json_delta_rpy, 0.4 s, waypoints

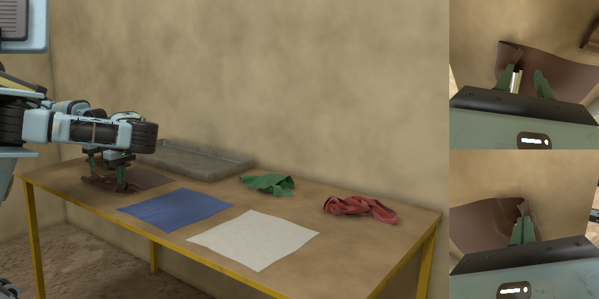R 462 -137 846, 1 0 -100, -100 -1 -1, 2. L 483 43 848, 0 -1 -100, 100 2 0, 44. Base. Camera -407 -1411 1366, 73 64 -26, 66 -75 1

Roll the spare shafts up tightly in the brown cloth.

{"right": {"position": {"x": 0.1, "y": 0.0, "z": -0.3}, "grip": 0.00}, "left": {"position": {"x": 3.0, "y": 0.3, "z": 0.3}}, "base": {"forward": 0.1, "left": -0.2, "turn_left": 0.0}}
